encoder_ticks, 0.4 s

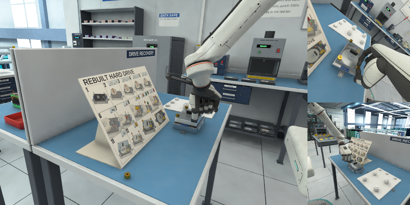R joints -7 20 123 -67 65 117, 507 -90 54, 0 -4 -100, -4 -100 4, 0, tips 24 50 154, 30 82 156, 9 61 95, -14 57 85, -30 57 76. Torso joints 590. Base. Camera 341 657 369, 43 -85 -31, -88 -47 4
1968,2272,3453,1288,2793,3381,0,24,50,154,30,82,156,9,61,95,-14,57,85,-30,57,76,590,0,0,2048

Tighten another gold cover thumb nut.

2025,2420,3210,1463,3113,3471,0,27,69,145,30,65,147,9,62,90,-14,59,80,-30,58,73,590,0,0,2048
